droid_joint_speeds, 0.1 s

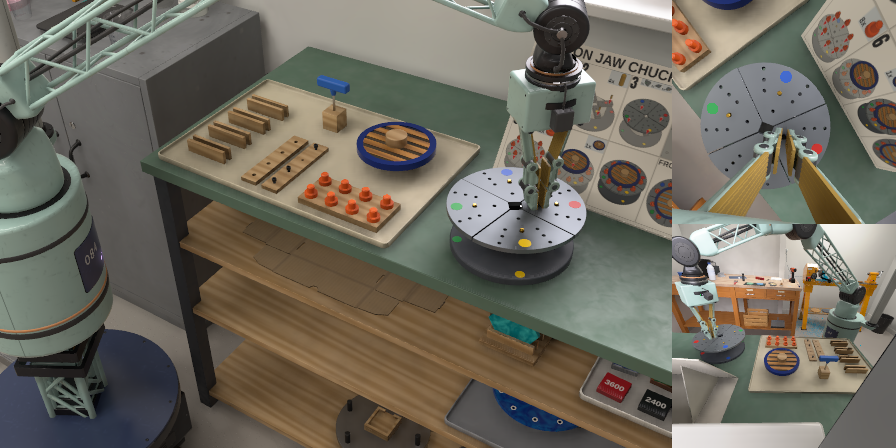R joints 4 54 58 0 67 69, 1036 -78 119, 1 0 -100, 96 28 1, 9. Torso joints 57. Base. Camera 778 -1314 1025, -7 78 -62, 100 6 -4

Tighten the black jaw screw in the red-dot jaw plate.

[0.00, 0.01, -0.02, 0.01, 0.02, 1.56, 1.00, 0.000, 0.000, 0.000, 0.00]
